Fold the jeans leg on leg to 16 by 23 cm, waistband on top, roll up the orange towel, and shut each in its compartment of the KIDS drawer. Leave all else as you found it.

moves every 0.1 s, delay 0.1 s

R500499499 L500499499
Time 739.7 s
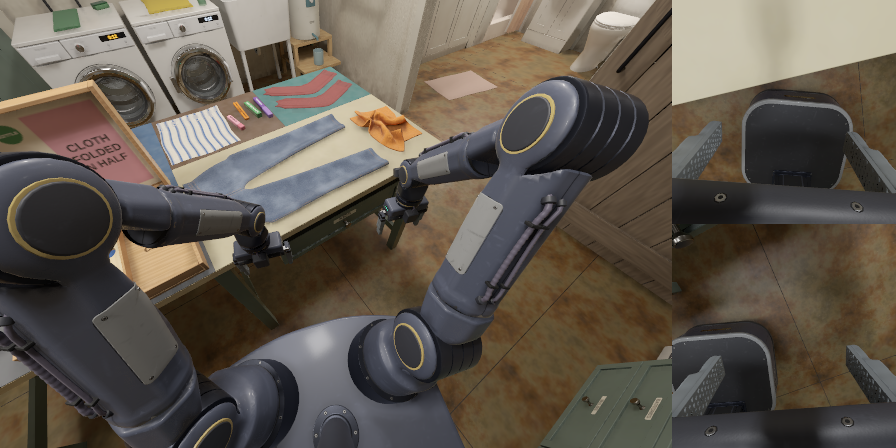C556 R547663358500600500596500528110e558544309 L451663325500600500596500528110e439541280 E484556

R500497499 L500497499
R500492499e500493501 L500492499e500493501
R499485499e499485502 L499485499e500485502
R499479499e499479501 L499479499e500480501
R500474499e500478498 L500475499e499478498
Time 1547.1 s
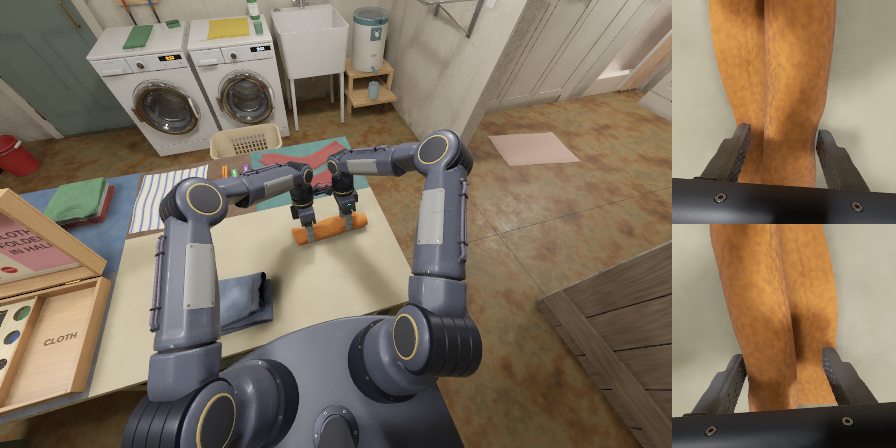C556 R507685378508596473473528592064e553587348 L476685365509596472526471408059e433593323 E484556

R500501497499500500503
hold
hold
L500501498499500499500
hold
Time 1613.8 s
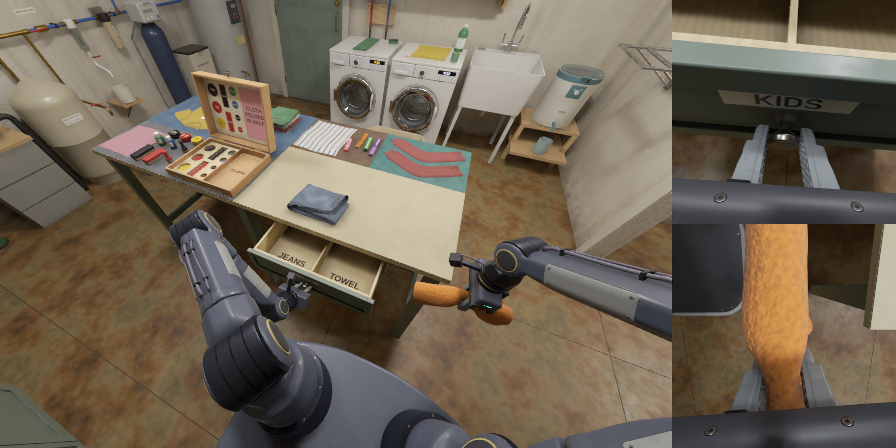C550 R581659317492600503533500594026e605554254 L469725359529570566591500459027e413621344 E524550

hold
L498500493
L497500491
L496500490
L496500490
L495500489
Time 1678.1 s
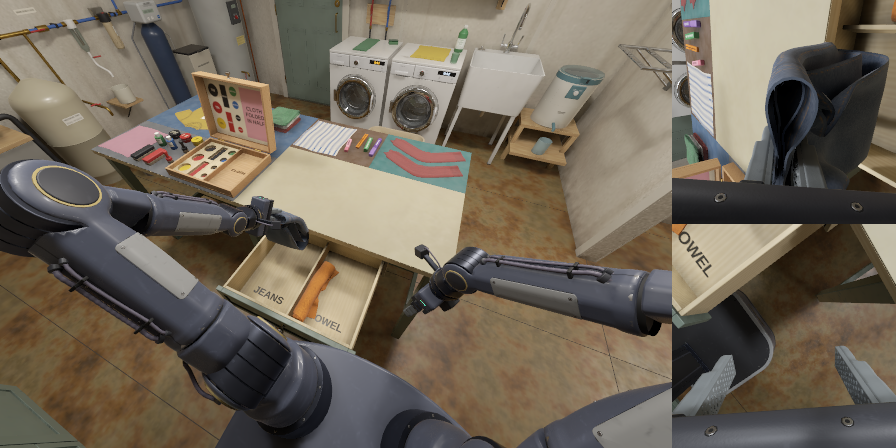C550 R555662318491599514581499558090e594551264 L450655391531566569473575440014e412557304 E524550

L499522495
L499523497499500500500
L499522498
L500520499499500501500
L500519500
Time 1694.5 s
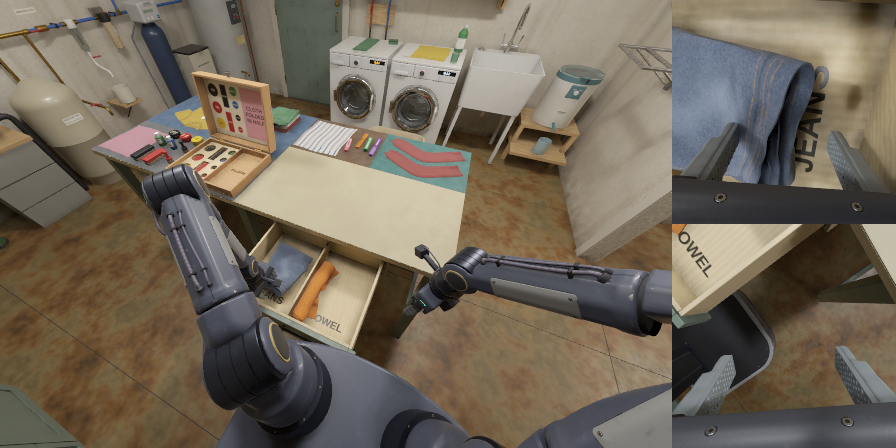C550 R555662318491599513581499558090e594550264 L435720357509597521460523411079e421585341 E524550

L501478500502500499500
L501474499502500499500
L501471500504500498500
L502470500505500497500
L501471499506500497500
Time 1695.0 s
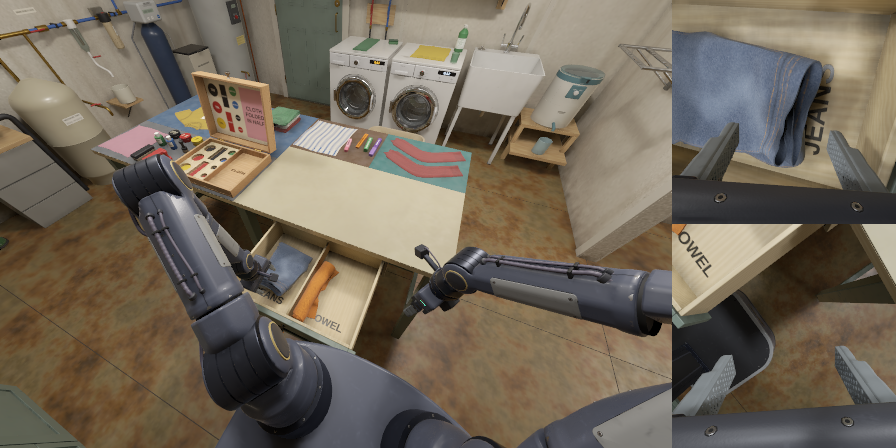C550 R555662318491599513581500558090e594550264 L435707357512596526461528412079e420575334 E524550

L501472499506500498500
L502476499505500498500
L502482499504500498500
L501491498
L500497499
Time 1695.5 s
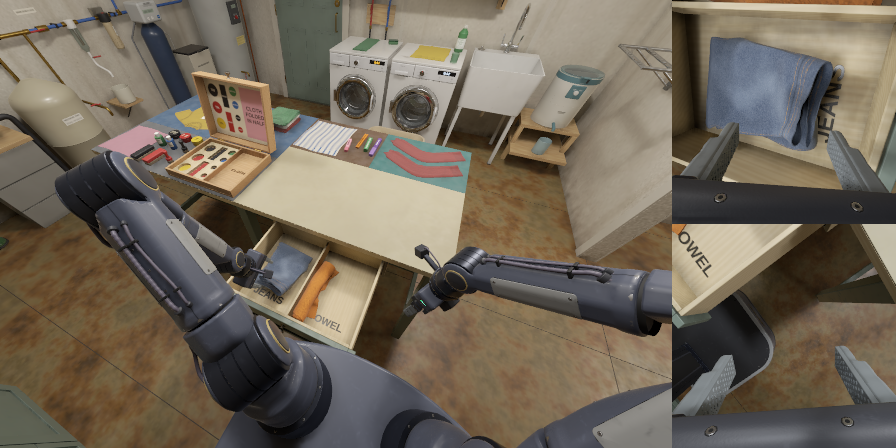C550 R555662318491599513581500558090e594551264 L436695357515593534462537415079e415565322 E524550

hold
hold
L500499498499496499500
L499499496498492498500
L499499494498487497500
L498500493497484497500
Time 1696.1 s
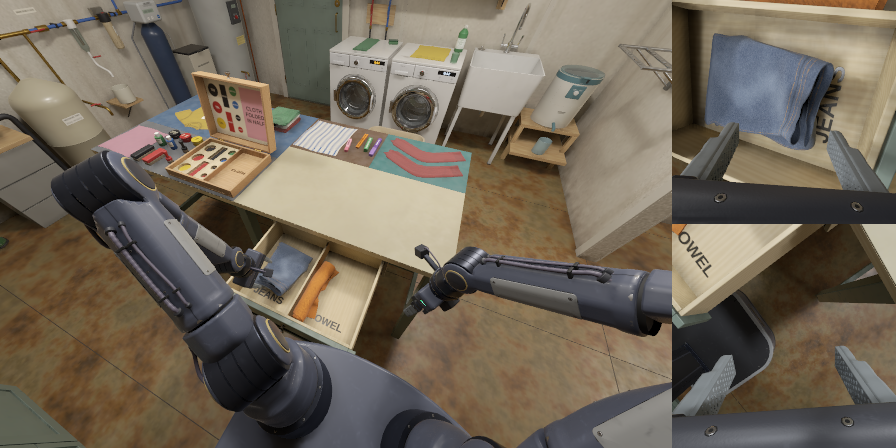C550 R555662318491599513581499558090e594551264 L436695357514593533468536413079e415564321 E524550

L498499493496482496500
L498499493496482496500
L498499492496482496500
L498499493496482496500
L498499492496481496500
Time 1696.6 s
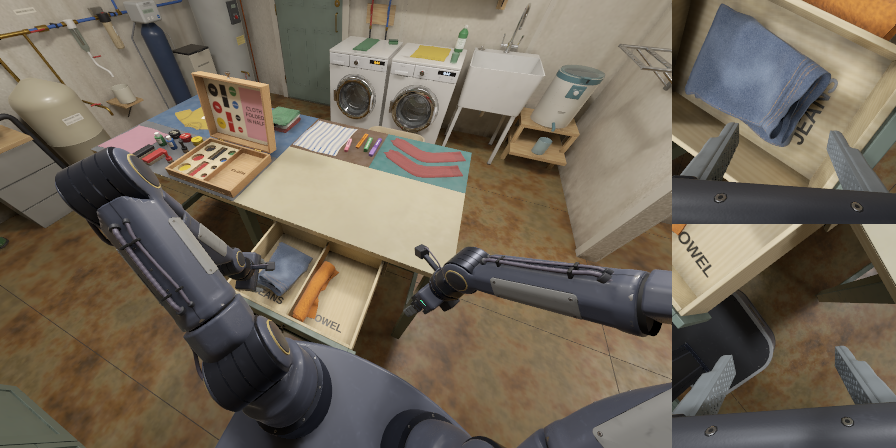C550 R555662318491599513581499558090e594550264 L435695353511594531500531405079e417563321 E524550

L498499492496482496500
L498499492496482496500
L498499493496482496500
L499499493496482496500
L498499492496481496500
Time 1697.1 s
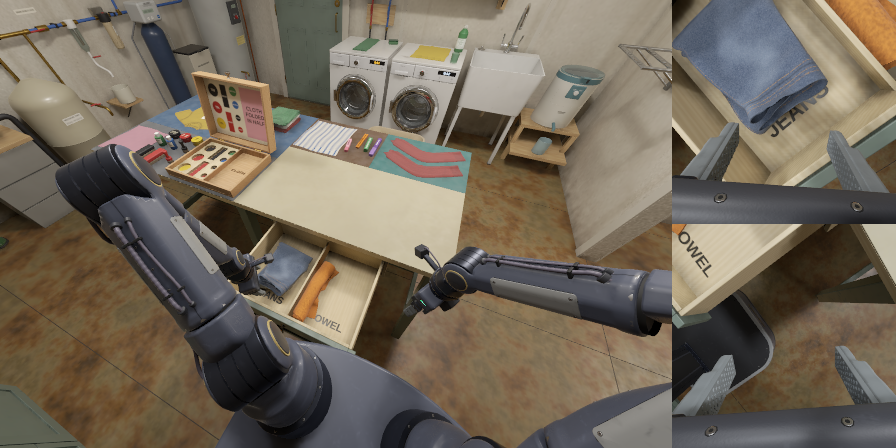C550 R555662318491599514581499558090e594550264 L433695350508596527534523409079e419562321 E524550

L498499492496482497500
L498499492496482496500
L499499492496482496500
L498499492496481496500
L499499493496482496500
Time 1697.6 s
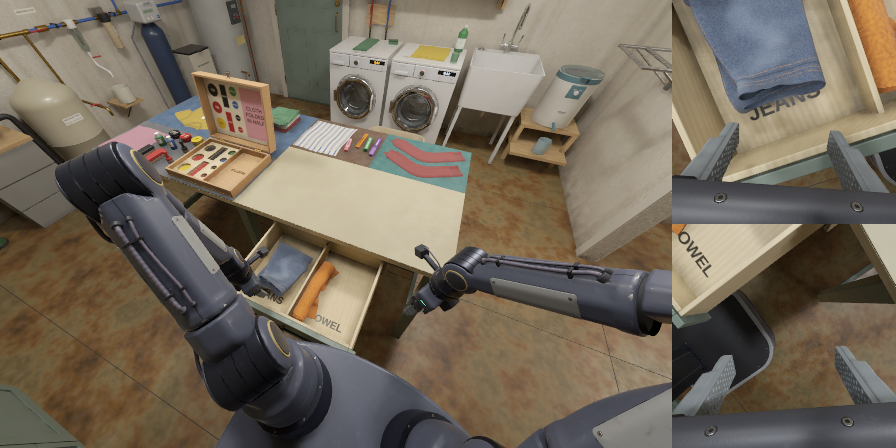C550 R555662318491599513581499558090e594550264 L432695346507597522565513425079e420561321 E524550

L498499492496482496500
L498499492496482496500
L499499492497483497500
L499499494497486497500
L500499495498490498500
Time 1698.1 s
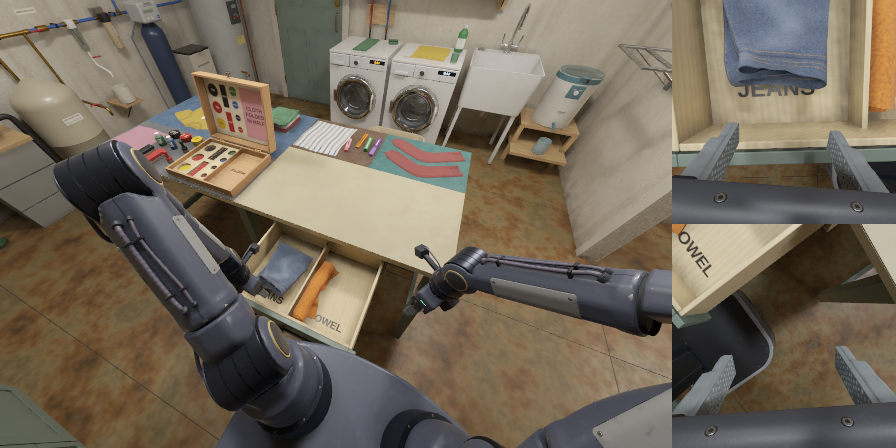C550 R555662318491599513581499558090e594551264 L431694343507598517587503450079e421560320 E524550

L499500497499495499500
L500500498
L500499499500500500500
hold
L501499500500500500460
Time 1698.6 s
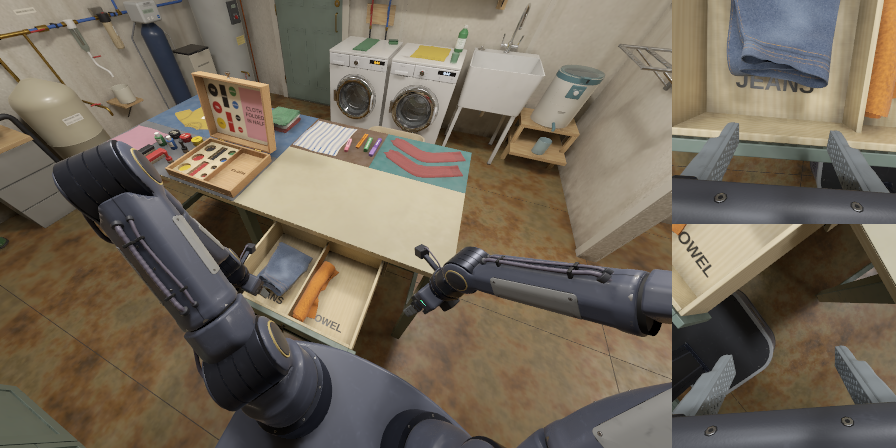C550 R555662318491599513581499558090e594551264 L431694342507598516591500459079e421560320 E524550

L503500505500500500460
L505501512499500500460
L507503520
L508505525499500501460
L508507525498500501465
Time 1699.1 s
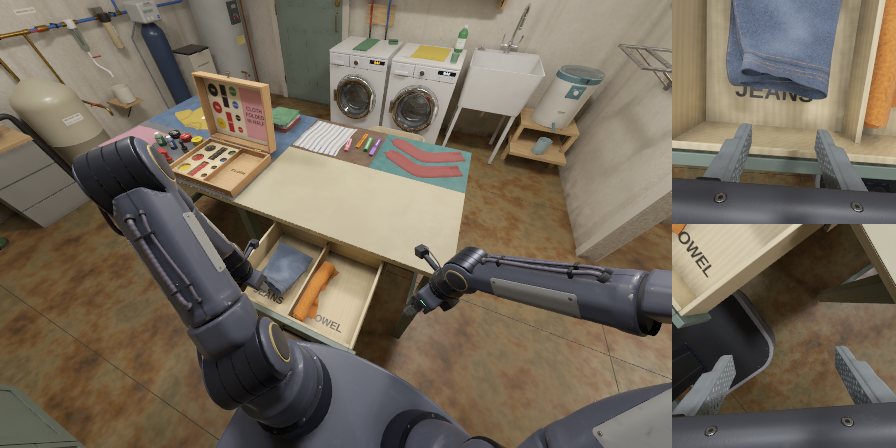C550 R555662318491599514581499558090e594551264 L433695347507599515591499459049e425560324 E524550

L507509523498500501500
L506512520499500501500
L506516518499500501500e518516523
L505520517499499501500e516520524
L505523516499500501500e512523523
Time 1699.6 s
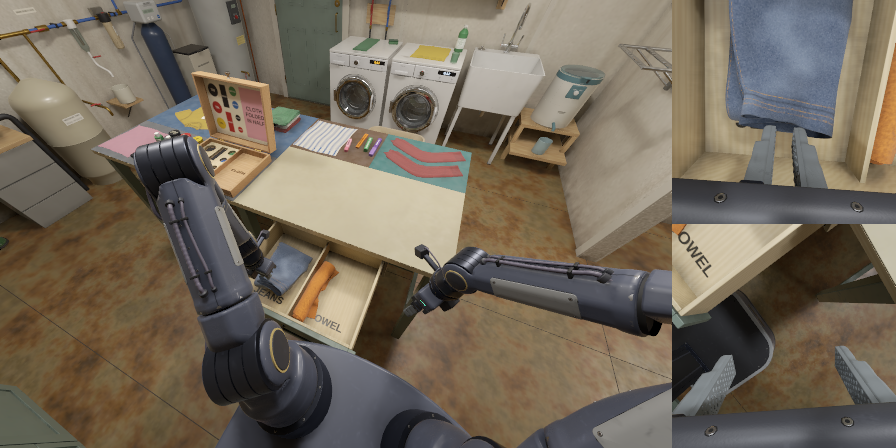C550 R555662318491599514581499558090e594550264 L437702359506599511591499459014e435567336 E524550

L503520511499500501500e506520517
L502515507
L501507503
L500502500500500500500
hold
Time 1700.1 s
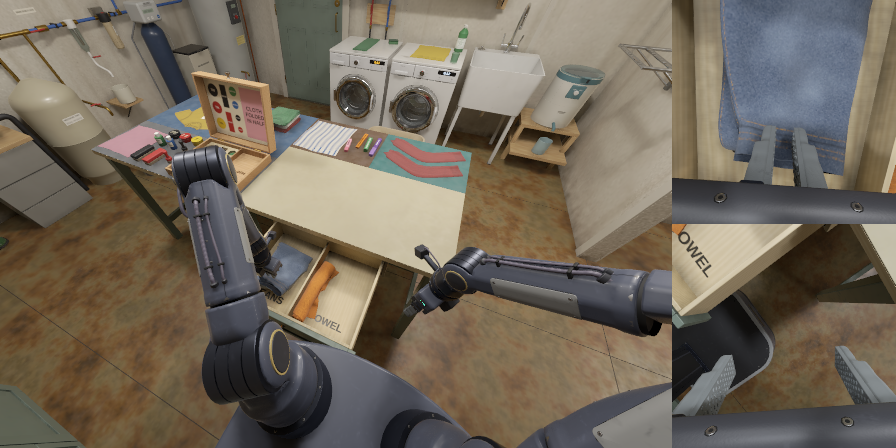C550 R555662318491599514581499558090e594550264 L438711365504599510591500459014e438576344 E524550

hold
hold
L501502499
L501504499
L500505499
L500505499
